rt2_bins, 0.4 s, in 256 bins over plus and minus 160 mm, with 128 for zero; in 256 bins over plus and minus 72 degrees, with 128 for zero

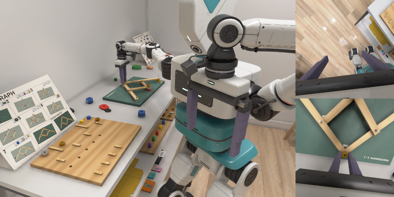R 1 -827 846, 0 0 -100, 86 51 0, 25. L 349 268 1107, 0 0 -100, 0 -100 0, 128. Base. Camera 749 570 1442, -51 -74 -43, -82 57 -2

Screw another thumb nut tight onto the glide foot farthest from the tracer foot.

0 128 128 128 128 128 117 255 128 128 128 128 128 128 0 128 128 128
